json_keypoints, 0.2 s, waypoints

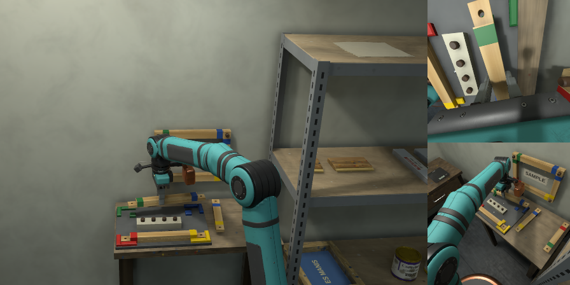R 594 495 877, 0 -1 -100, 91 42 -1, 29. Base. Camera -1076 93 1882, 91 11 -40, 15 -99 5
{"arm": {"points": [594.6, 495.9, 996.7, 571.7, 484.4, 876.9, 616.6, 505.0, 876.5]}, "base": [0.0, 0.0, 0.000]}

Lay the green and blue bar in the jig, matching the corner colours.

{"arm": {"points": [604.3, 522.6, 985.8, 594.2, 519.3, 865.8, 613.6, 525.4, 865.8]}, "base": [0.0, 0.1, 0.000]}
